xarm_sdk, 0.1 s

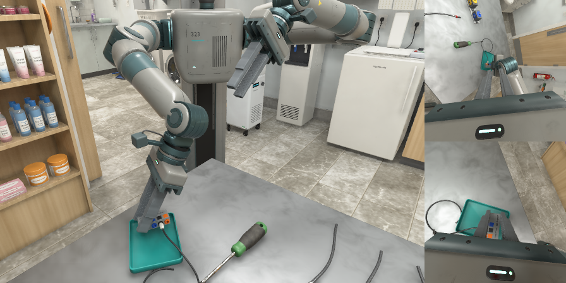R 824 -259 45, 12 -45 -89, -96 -26 0, 29. L 735 -25 321, 44 -59 -67, 33 -59 74, 22. Camera 1331 -172 496, -88 13 -45, 15 99 0
right.set_servo_cartesian([824.3, -259.0, 44.8, -179.9, -27.7, -74.7])
right.set_gripper_position(192)
left.set_servo_cartesian([734.5, -24.8, 320.7, 132.5, -3.6, 33.2])
left.set_gripper_position(144)

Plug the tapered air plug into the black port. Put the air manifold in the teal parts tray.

right.set_servo_cartesian([823.6, -259.3, 45.4, -180.0, -27.7, -74.7])
right.set_gripper_position(127)
left.set_servo_cartesian([734.1, -25.5, 320.7, 132.5, -3.7, 33.2])
